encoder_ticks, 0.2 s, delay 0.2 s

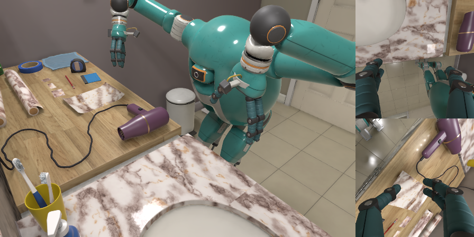R joints 125 97 -75 130 111 -66 10, 435 -180 150, 28 37 -88, 53 71 47, 46, tips 0 -38 146, 12 25 147, -12 25 147. L joints 141 116 -88 107 -58 105 -63, 374 416 200, 3 -22 -98, 1 -98 22, 126, tips 0 75 145, 12 -74 147, -12 -74 147. Torso joints 386. Camera 777 789 558, -45 -69 -56, -84 54 0
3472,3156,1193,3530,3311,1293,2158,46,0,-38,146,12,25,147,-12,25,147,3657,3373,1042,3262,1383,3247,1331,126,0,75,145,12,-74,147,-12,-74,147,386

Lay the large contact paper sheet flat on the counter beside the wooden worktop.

3398,3312,1157,3613,3246,1468,2226,26,0,-27,145,12,18,146,-12,18,146,3650,3452,1091,3246,1285,3333,1231,126,0,75,145,12,-74,147,-12,-74,147,386
